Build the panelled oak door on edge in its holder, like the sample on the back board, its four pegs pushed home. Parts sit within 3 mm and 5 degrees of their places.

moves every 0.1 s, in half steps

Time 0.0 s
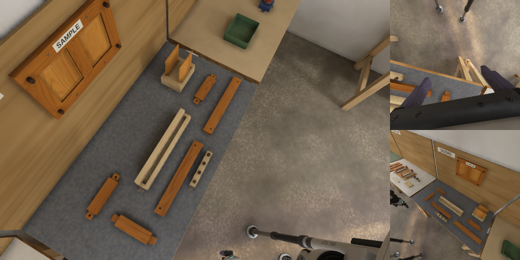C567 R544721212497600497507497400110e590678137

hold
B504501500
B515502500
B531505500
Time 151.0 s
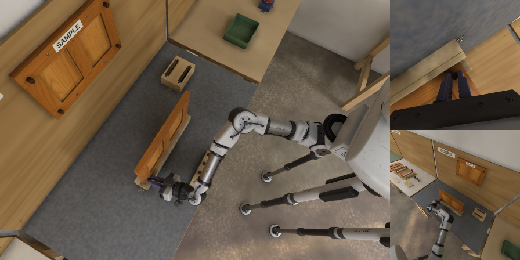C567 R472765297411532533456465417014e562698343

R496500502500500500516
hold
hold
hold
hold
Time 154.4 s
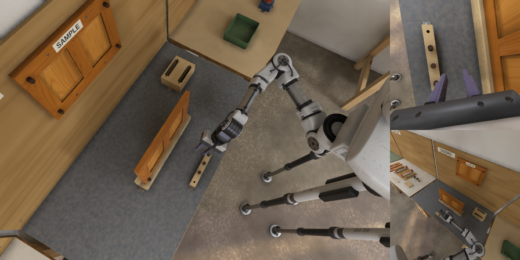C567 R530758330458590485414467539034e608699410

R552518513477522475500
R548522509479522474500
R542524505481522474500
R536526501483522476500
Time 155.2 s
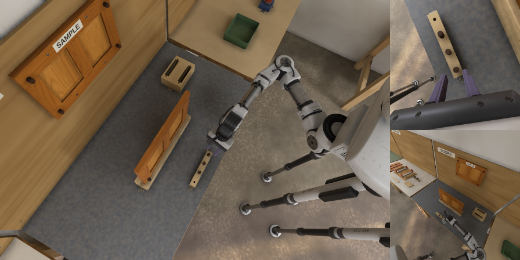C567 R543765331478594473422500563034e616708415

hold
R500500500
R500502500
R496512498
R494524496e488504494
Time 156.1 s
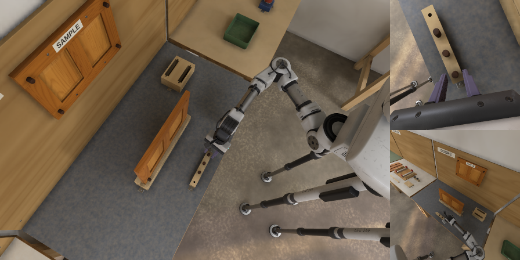C567 R541773330478594474422499563034e613710414

R496512498
hold
hold
R500500500500500500466
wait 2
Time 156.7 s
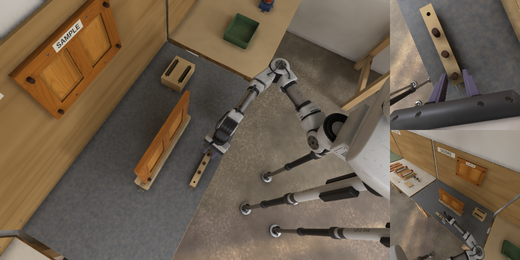C567 R541774330478594474422499563034e613711414

hold
hold
hold
hold
hold
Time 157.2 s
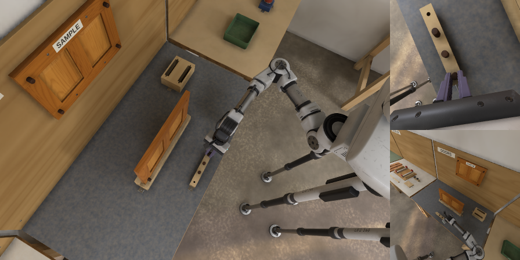C567 R541774330478594474422499563013e613711414

R500480500
R500460500
R498450502506494506500
R496454506510486514500e506464500
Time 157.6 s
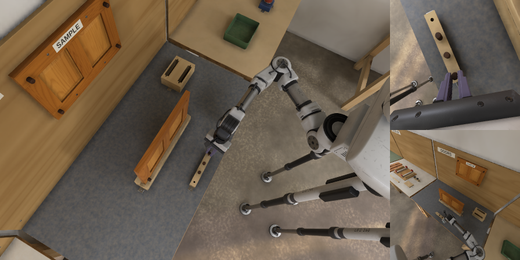C567 R540768330477594475421497562013e613708414

R494462510514482520500
R492472514518478522500
R490480518519478524500
R490484520521478524500
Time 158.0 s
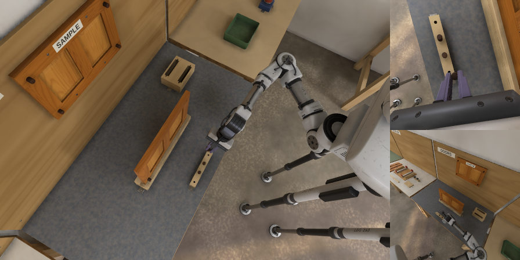C567 R539761333466592481415478548013e615702414

R489486524522478522500
R487488526524478521500
R485492528524480521500e516476502
R485494528524480521500
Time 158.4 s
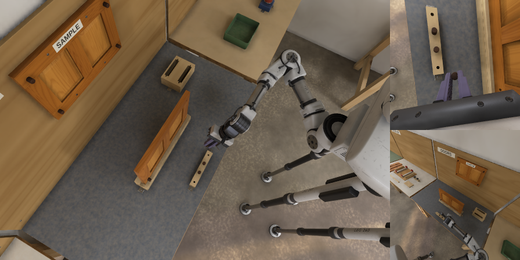C567 R536759338454588490414458529013e619698415

R485494530526480521500
R485496530528480521500
R485498532528480519500
R485500532528480519500
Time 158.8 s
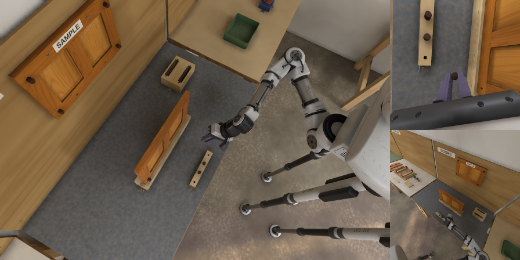C567 R533758344442582498419442508013e622695416

R485502532528482517500
R485504530530484517500
R483504532532484517500
R483506530532484515500e502486500
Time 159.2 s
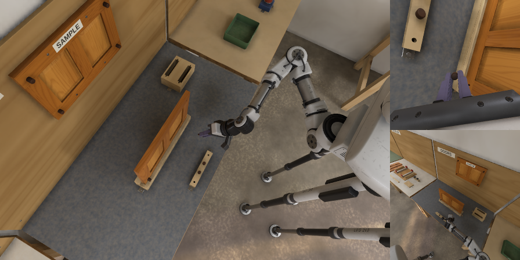C567 R530758350432573507427434484013e623693416

R485508530532484515500
R485508530532484515500
R485510530534486513500
R483510530534488513500
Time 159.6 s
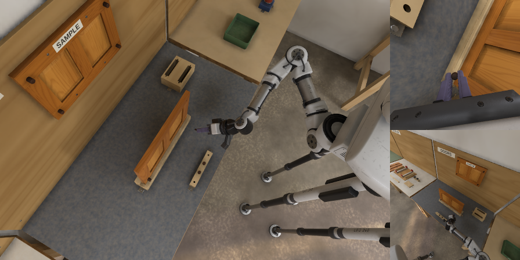C567 R526760357424564514437433461013e623692416

R483510528534488513500
R485510528534488511500
R485512526536490511500
R483512524536492511500
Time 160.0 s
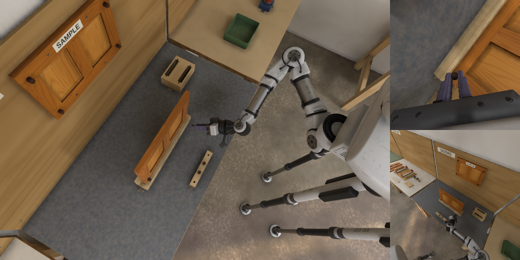C567 R523762362418552522446441440013e621693415

R483512524536492509500e472500489
R484510522536492509500e470498487
R484510520536494509500
R486510518534496507500
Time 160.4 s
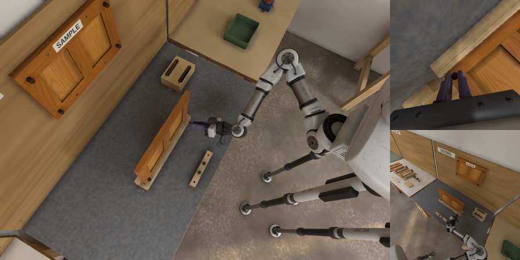C567 R520765367413540530454455424013e615694413

R488506514528496505500
R492504510520498504500
hold
hold
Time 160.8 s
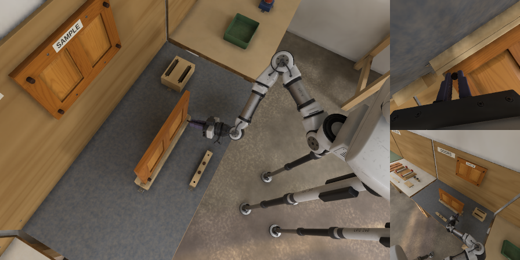C567 R518766369411532533456465417013e611695411

R500500500500500500500
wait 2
R494500504
R490498508502500500500
R486498508
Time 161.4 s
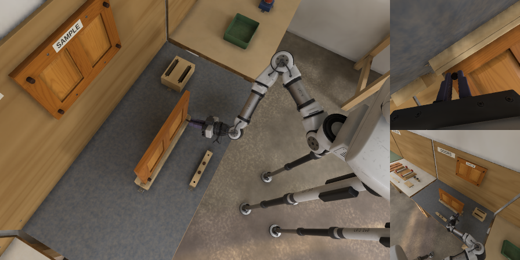C567 R516765370411532534456466417013e611695411

R486500508
R488500506
R490500506
R492500504
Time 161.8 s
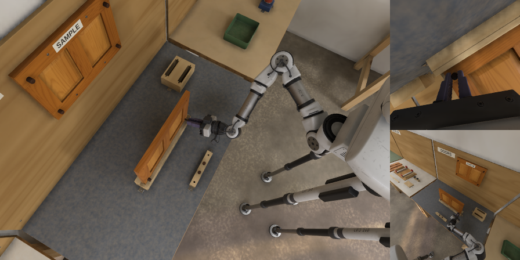C567 R514765371411532534456466417013e610695411

hold
hold
hold
R494500504
R488500506
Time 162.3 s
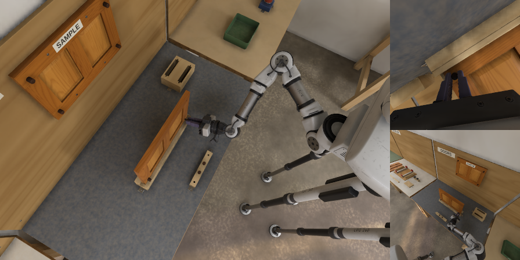C567 R513765371411532534456466417013e610695411

R484500508
R486500508
R490500506
hold
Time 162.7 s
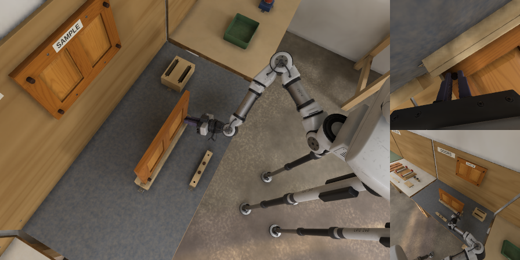C567 R510766373411532534456466417013e609695410

hold
hold
R498500500500500500517
hold
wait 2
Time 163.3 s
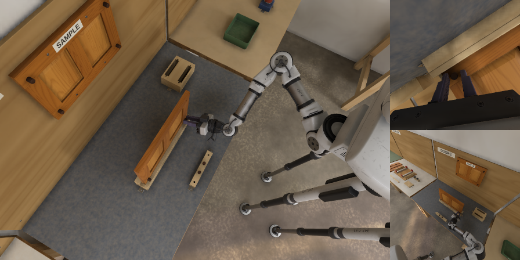C567 R510765373411532534456466417030e609695410

R500500500
hold
hold
hold
R518500490
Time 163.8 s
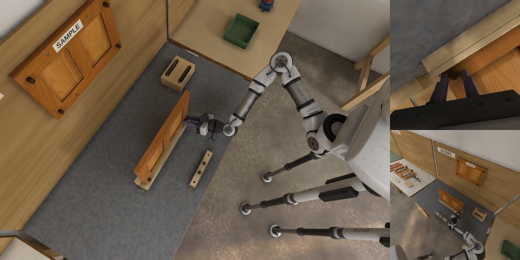C567 R510765373411532534456466417030e609695410

R536500479496500500500e506496502
R539500473484504498500
R529500473470506497504
R519500472462508495500
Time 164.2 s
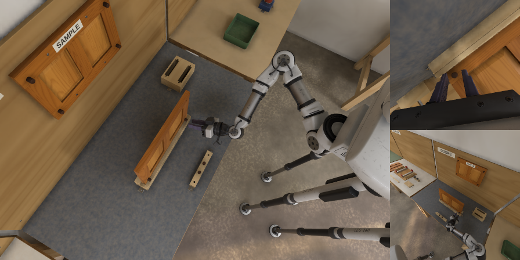C567 R518766367413538531453455424030e612695412

R513498472462508495500
R507498470462508493500
R505498466460510493500
R503496464462512493500
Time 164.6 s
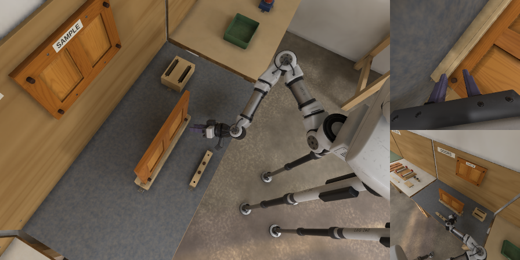C567 R519765361417550525446439442034e615698414

R501496462462512493500
R501496462462512491500
R501496462462514491500
R503494460464516491500e488514496
